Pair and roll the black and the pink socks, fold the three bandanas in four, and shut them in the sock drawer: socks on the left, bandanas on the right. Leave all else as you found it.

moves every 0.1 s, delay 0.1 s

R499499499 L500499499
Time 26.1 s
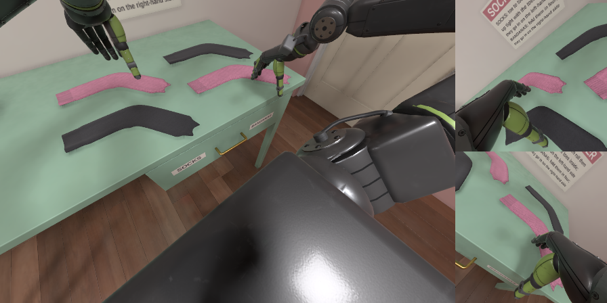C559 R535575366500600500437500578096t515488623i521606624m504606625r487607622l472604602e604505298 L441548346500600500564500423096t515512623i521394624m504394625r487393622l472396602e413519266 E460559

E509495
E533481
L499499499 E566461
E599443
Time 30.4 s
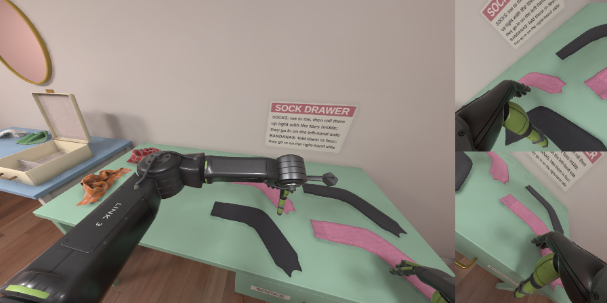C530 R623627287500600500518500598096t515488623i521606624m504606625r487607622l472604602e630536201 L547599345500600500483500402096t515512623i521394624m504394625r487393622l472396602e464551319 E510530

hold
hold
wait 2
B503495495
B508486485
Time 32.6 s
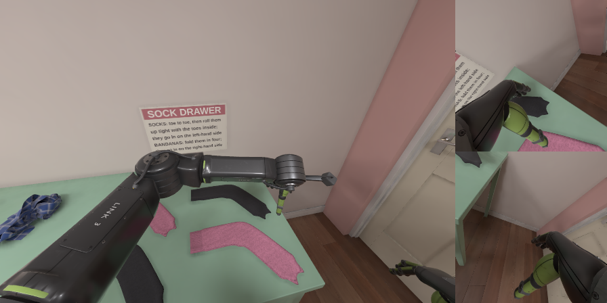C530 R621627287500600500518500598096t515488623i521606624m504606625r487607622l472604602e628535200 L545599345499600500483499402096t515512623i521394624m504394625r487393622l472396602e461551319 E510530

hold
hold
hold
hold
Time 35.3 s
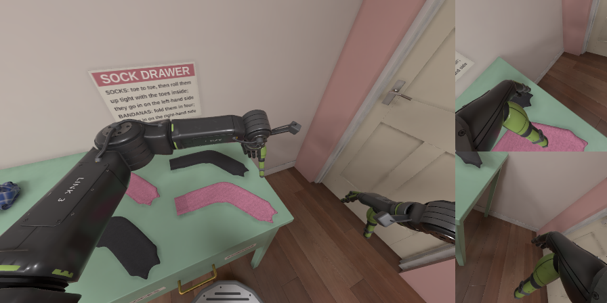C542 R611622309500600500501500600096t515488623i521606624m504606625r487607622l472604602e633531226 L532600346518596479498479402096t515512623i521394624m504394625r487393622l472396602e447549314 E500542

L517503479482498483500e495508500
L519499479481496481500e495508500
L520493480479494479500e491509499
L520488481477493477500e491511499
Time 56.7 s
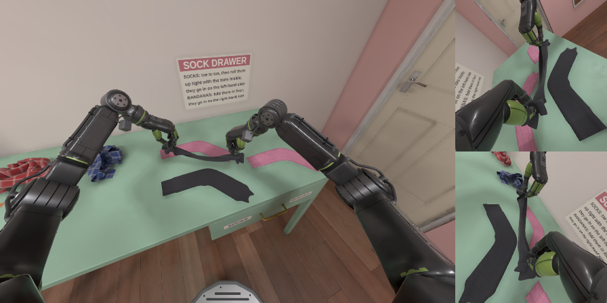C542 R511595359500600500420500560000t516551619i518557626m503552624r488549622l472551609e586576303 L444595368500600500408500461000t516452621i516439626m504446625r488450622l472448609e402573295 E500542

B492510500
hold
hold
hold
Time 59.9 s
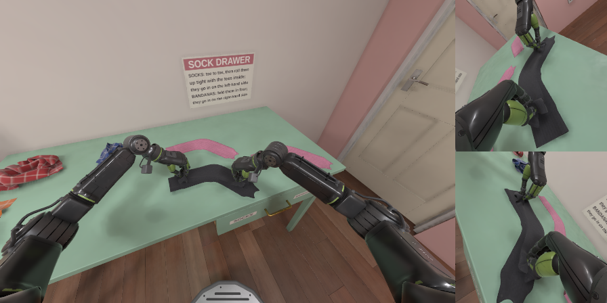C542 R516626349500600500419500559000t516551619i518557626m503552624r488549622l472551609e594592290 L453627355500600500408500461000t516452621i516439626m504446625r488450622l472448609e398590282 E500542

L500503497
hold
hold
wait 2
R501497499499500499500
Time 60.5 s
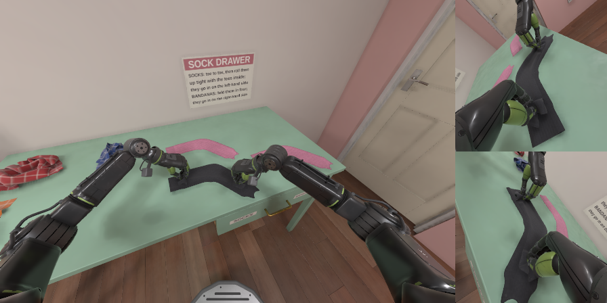C542 R516627348500600500419500559000t516551619i518557626m503552624r488550622l472551609e595593289 L452628354500600500408500461000t516452621i516439626m504446625r488450622l472448609e397591281 E500542

R501495499497500496500 L501497498
R500491498495500493500 L501496498
R499488498494500491500 L500496498
R500487498493500490500 L500495498
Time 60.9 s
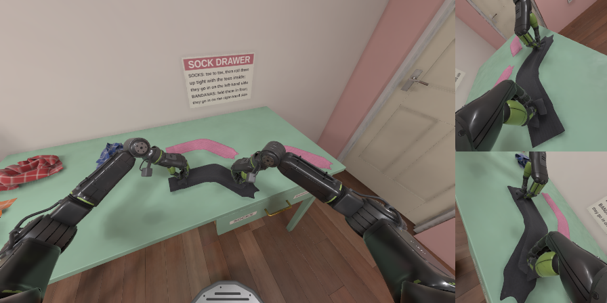C542 R516626348506600496419507559000t516551619i518557626m503552624r488550622l472551609e592591292 L453628354500600500408500461000t516452621i516439626m504446625r488450622l472448609e397591281 E500542

R500487498493499490500 L500495498
R501489498493499490500 L500495498
R501491497492500489500 L500496497
R502496497493500489500 L500497497
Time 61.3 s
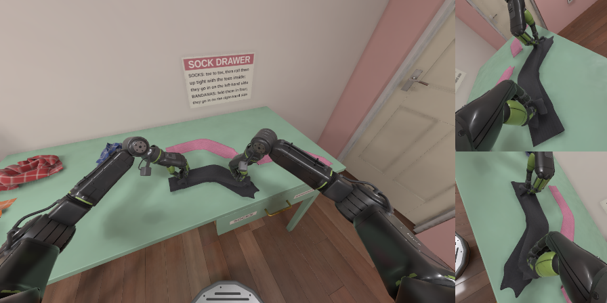C542 R517621347521597485421525556000t516551619i518557626m503552624r488549622l472551609e586585299 L453626354500600500408500461000t516452621i516439626m504446625r488450622l472448609e397590281 E500542

R503500496493500490500 L499498497
R505506495493500490500 L499499496
R505510495493500491500 L499500496
R504510497 L500501497
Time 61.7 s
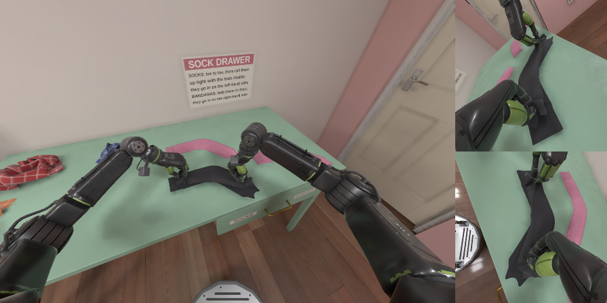C542 R519621345535590474427544553000t516551619i518557626m503552624r488549622l472551609e580581303 L452626352500600500408500461000t516452621i516439626m504446625r488450622l472448609e396590280 E500542

R502508498501500500500 L500501498
R502506499504500505500 L500502499
R501504500506500509500 L501503499
R500504500508500510500 L501503499
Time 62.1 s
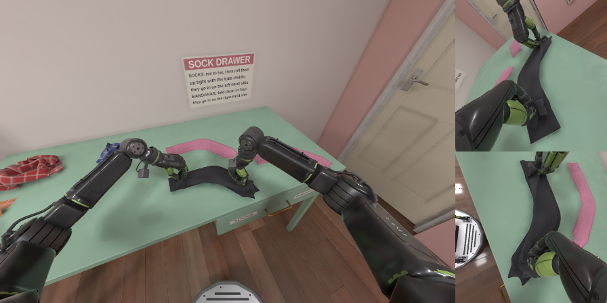C542 R520625344537589473428545552000t516551620i518557626m503552624r488549622l472551609e580583302 L452627352500600500408500461000t516452621i516439626m504446625r488450622l472448609e396590279 E500542

R499504500508500510500 L501503499
R499505501507500511500 L501503499
R499504501507500511500 L501503499
R500503500506500508500
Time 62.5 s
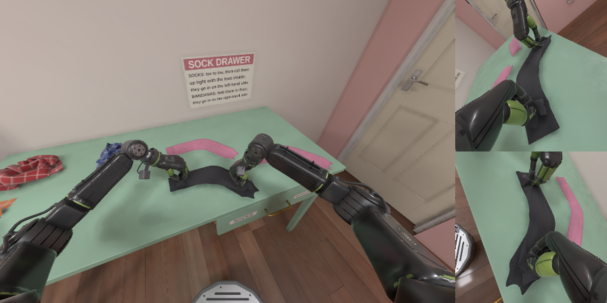C542 R518627345522596484422527556000t516551619i518557626m503552624r488549622l472551609e587588297 L452629352500600500408500461000t516452621i516439626m504446625r488450622l472448609e396591279 E500542

R500502500504500505500 L501501499
hold
hold
hold
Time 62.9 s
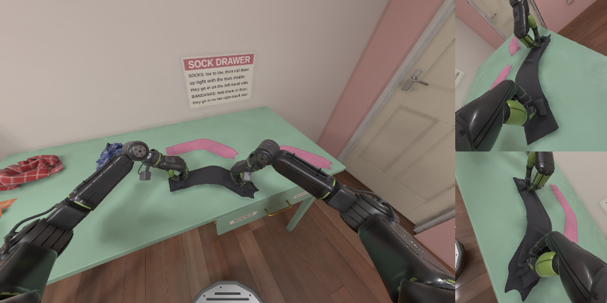C542 R518629346514598490420517557000t516551619i518557626m503552624r488549622l472551609e590590294 L452630352500600500408500461000t516452621i516439626m504446625r488450622l472448609e396592279 E500542

hold
hold
R501500499502500503500 L500499500
R501501498503500505500 L500500500
R502501498504501506500 L500501500
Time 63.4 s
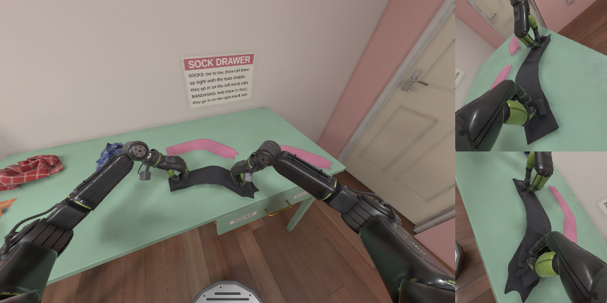C542 R518629346512599492420514558000t516551619i518557626m503552624r488549622l472551609e591591293 L452630352500600500408500461000t516452621i516439626m504446625r488450622l472448609e396592279 E500542

R502501499504501506500 L500501500
R502501498504500506500e510502492 L500501500
R501501498504500505500 L500501500
R501501499502500503500
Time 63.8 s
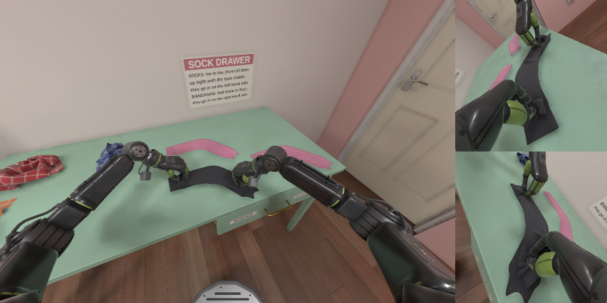C542 R518629346503600498419504559000t516551619i518557626m503552624r488549622l472551609e595592289 L451630353500600500408500461000t516452621i516439626m504446625r488450622l472448609e396592279 E500542

L500500500
hold
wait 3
Rt503516492i502480492m501495498 Lt502480490i504522492m501506497r500499500
R501500498t501504498i502486495m501499499r500503500l500503500 L498500499t501492496i504517494m501502498r500497500l500497500
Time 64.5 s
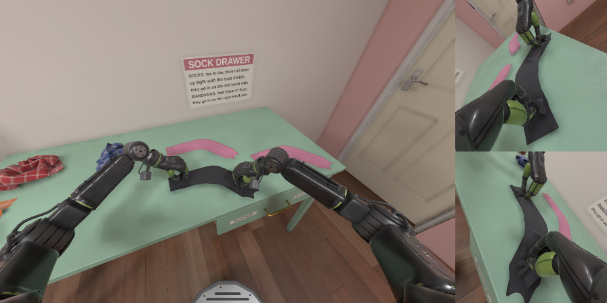C542 R518630346501600499419502559000t516551619i518557626m503552624r488549622l472551609e596593288 L451630353500600500408500461000t516452621i516439626m504446625r488450622l472448609e396592279 E500542

R502500498t500489503i501497498m501505501r500507500l500507500 L498499498t498508502i503505498m500496500r500493500l500494500
R502499498t499483505i500502500m500507502r500507500l500509500 L498499497t496514503i501502499m500494501r500493500l500494500
R502499498t499480504i501505499m500511502r500510500 L498499498t496517503i501499499m500491502r500492500l500492500
R502499498t499481504i501506500l500506500 L498499498t497515502m500494501r500494500l500493500
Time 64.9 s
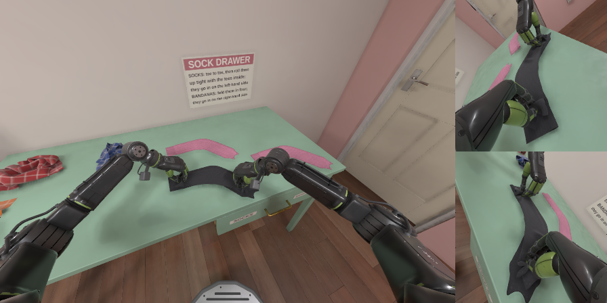C542 R518630346501600499419502559000t516548620i520557626m504554624r488554622l472556609e597593288 L451630353500600500408500461000t518455622i520440626m504445624r488446622l473444609e396592279 E500542

R502499498t499484501i501508499m500506500r500507500l500506500 L498499498t498514501i500495499m500494500r500494500l500493500
R502499498t500489501i501507500m500503500 L498499498t499510500i500495499m500497500
R502499498t500490500i501508500m500504500r500505500l500506500 L498499498t500510500i500493499m500496500r500495500l500495500
R503500498i500507500 Lt501504500i500496500
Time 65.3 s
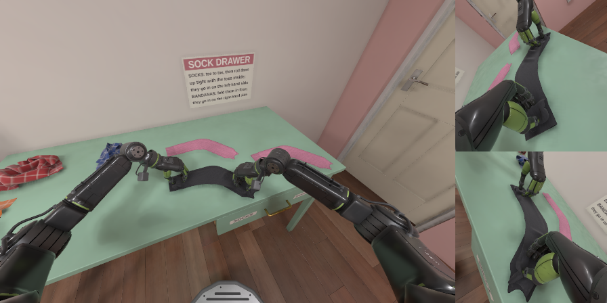C542 R519630345501600499419502559021t515527625i521563624m504563625r488563622l472564609e597593287 L450631352500600500408500461021t514473624i521437625m504437625r488438622l472435609e395592278 E500542

R503500497t500493499i499503500m500504500r500505500l500505500 L499499499t501500500i500497501m500495500r500495500l500495500
Rt500496500i499500501r500503500 L498499498t501497500l500497500
R502499498t500495500i500501501m500505501r500504500l500504500 L498499498t501500500i500497500m500495500r500495500l500496500
R502499498t500497500 L498499498i500497500l500497500
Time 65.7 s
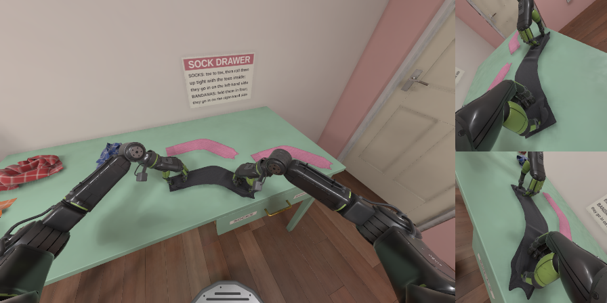C542 R520630345501600499419502559034t515519624i521570625m504567625r488568622l472570609e598593287 L449631352500600500408500461030t514477624i521432625m504433625r488433622l472430609e395591277 E500542

R502500498t500496499i500504500m500505500r500504500l501504500 L498500498t501504500i500495500m500495500r500496500l500495500
R502500498t500498500m500504500 L498499498t500503500i500497500
R502499498t500499500m500504500 Ll500498500
Ri500499500m500501500r500498500l500498500 L500500499
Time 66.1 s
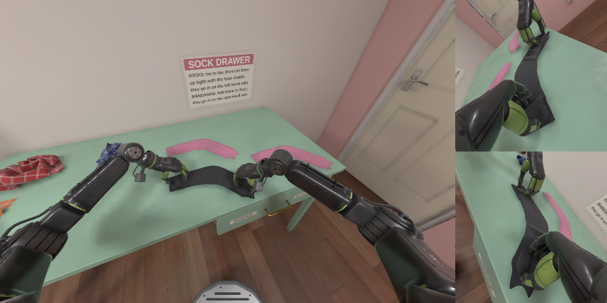C542 R520630344501600499419502559042t515515624i521572625m504572625r488572622l473574609e599593286 L447631351500600500408500461036t515479624i521427625m504428625r488427622l472425609e394591277 E500542

Rt501508500i500496500m500498500r500494500l500494500
Rt501515499i500493499m500496500
Rt501519497i500491498m500495499 Lm500500501
Rt501513497m500495499r500496500l500496500 Li499500501
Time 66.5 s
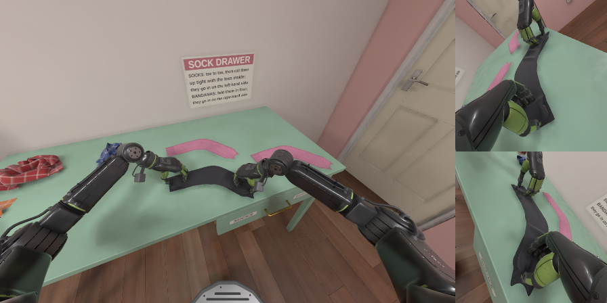C542 R521630344501600499419502559034t515521624i521570625m504571625r488568622l473570609e599593286 L447631351500600500408500461037t515479624i521427625m504427625r488427622l472424609e394591277 E500542

Rt500504499m500496499r500495500l500495500
Rt500497501i500499500m500497500 L500499499
Rt499494502i500501501m500499501r500497500l500497500 L500498499
R501494499t499494502r500498500l500498500 L500494499m500499500
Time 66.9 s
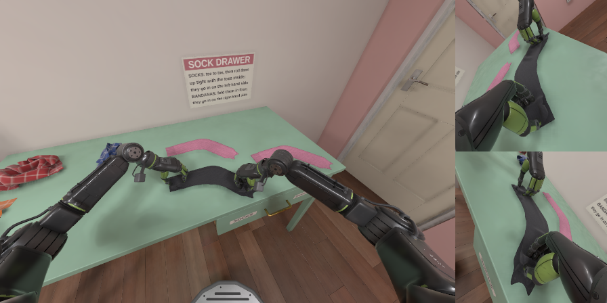C542 R521630344501600499419502559017t516533622i521563624m504566624r488564622l473566609e599593286 L447631351500600500408500461037t515479624i521427626m504427625r488427622l472424609e394591277 E500542

R501488498m500499501r500498500l500498500 L500489499
R501485498r500498500l500498500 L499485498
R501485498t500495501i500507501m500507500r500509500l500510500 L499485498i501500499
R501486498t500494500i500508501m500508500l500513500 L500485499
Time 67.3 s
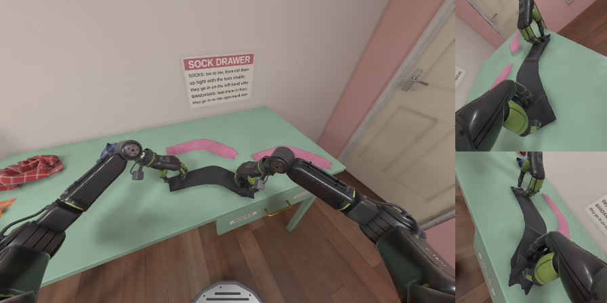C542 R521627344501600499419502559024t515526624i521565625m504565625r488561622l473563609e600591287 L447628351500600500408500461038t515480624i520427626m504427626r488427622l472424609e393590277 E500542

R501489498t500495500 L500488499
R500494499r500506500
hold
hold
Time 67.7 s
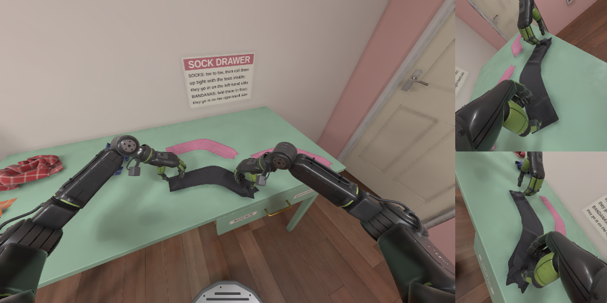C542 R521622343501600499419502559037t515521624i521572626m504573625r488571622l473575609e600590288 L447623351500600500408500461038t515480624i521427625m504427626r488427622l472424609e393589278 E500542

hold
R502499498
R504499497 B501502502
R507499496500501500500 B502504503
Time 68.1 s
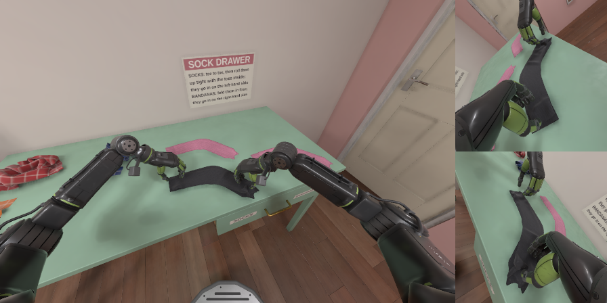C542 R521622343501600499419502559037t515521624i521572626m504573625r488573622l473575609e600590288 L447623351500600500408500461038t515480624i521427625m504427626r488427622l472424609e393589278 E500542

R509499496 B503506505
R512499495500501500500 B504507506
R514499493500502500500 B505508507
R517499492500502500500 B506509508
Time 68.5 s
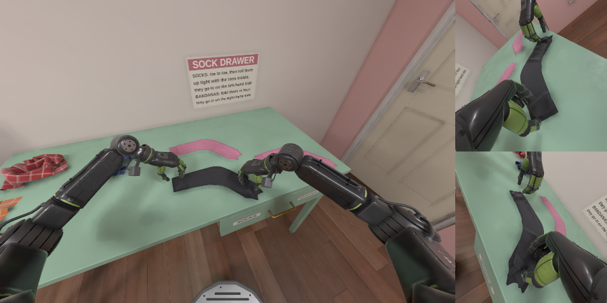C542 R526622341501600499420502560037t515521624i521572626m504573625r488573622l473575609e604589285 L447623351500600500408500461038t515480624i521427625m504427626r488427622l472424609e393589278 E500542

R519499491500502500500 B507511510
R520499490500502500500 B507512511
R521499490500502500500 B507513511
R522499488500502500500 B507513511
